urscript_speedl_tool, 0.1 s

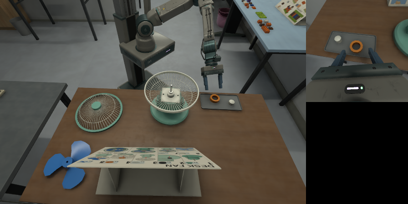R 325 629 577, 11 67 -74, -99 -1 -15, 72. Base. Camera 1430, -3 79 61, 100 3 0

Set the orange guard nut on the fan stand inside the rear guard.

speedl(in_tool([0.018, 0.008, 0.044, 0.45, 0.01, -0.41]), a=5)
rq_move(89)
set_base([0.000, 0.000, 0.00])
